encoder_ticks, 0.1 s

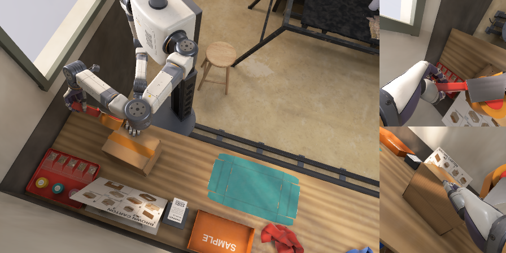R joints -5 0 -55 100 -16 -39 13, 344 183 945, 26 26 -93, 65 67 37, 28, tips 55 104 75, 27 142 98, 5 152 104, -17 144 99, -41 122 85. L joints 91 25 -90 101 71 -84 -2, 539 68 1202, 17 58 -80, -36 79 50, 14, tips 2 -27 123, 22 -53 123, 5 -59 125, -13 -55 122, -30 -60 110. Torso joints 908. Base. Camera 510 734 2241, -28 -26 -92, -79 61 6
1993,2046,1422,3182,1866,1601,2200,28,55,104,75,27,142,98,5,152,104,-17,144,99,-41,122,85,3080,2328,1025,3192,2855,1087,2027,14,2,-27,123,22,-53,123,5,-59,125,-13,-55,122,-30,-60,110,908,0,0,2048

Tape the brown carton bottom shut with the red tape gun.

2012,2041,1422,3166,1897,1561,2193,13,55,104,75,28,140,101,5,134,119,-17,141,102,-43,123,85,3078,2323,1022,3182,2855,1088,2027,0,22,-70,104,20,-42,118,5,-49,121,-12,-49,119,-29,-55,109,907,0,0,2048
